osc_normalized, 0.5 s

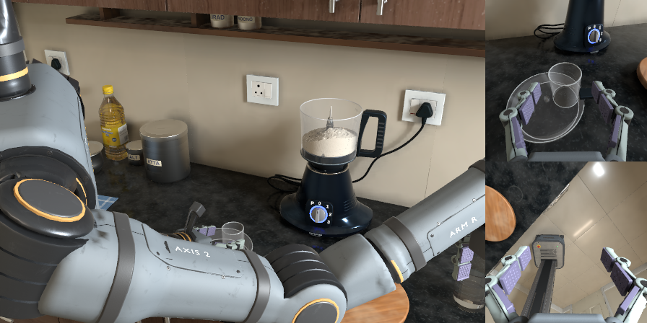R 641 -217 290, 0 0 -100, 0 -100 0, 106. L 402 336 97, 79 49 -37, 53 -85 0, 82. Camera 149 -611 801, 27 85 -45, 95 -32 -3

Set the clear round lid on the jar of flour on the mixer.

[0.001, 0.002, 0.000, 0.000, 0.000, 0.000, -1.00, 0.145, 0.094, -0.072, 0.000, 0.000, 0.000, -0.55]
